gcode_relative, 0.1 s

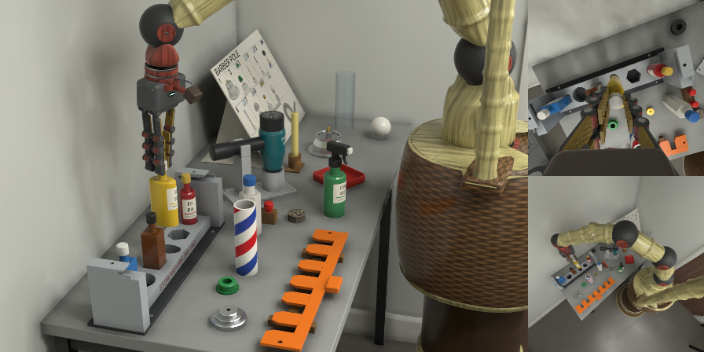R 561 468 235, 10 -1 -100, -12 -99 0, 22. Camera -294 1675 874, 42 -81 -42, -89 -45 -2

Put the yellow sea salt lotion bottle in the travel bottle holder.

G91 G1 X0.1 Y1.2 Z-13.7 A0.0 B0.0 C0.0 S0.0
